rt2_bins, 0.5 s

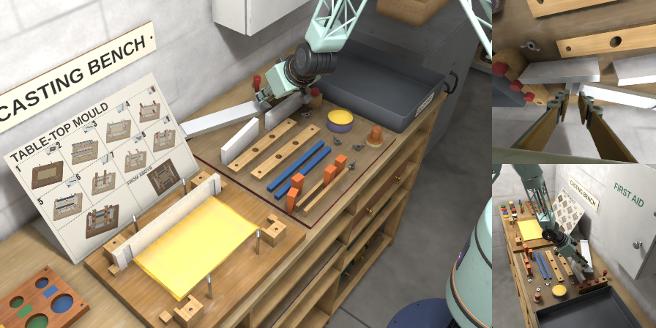R 849 -5 82, 62 -20 -76, 30 96 -1, 25. Camera 85 977 996, 47 -54 -70, -76 -65 0

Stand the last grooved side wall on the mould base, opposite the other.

0 126 170 142 130 160 191 150
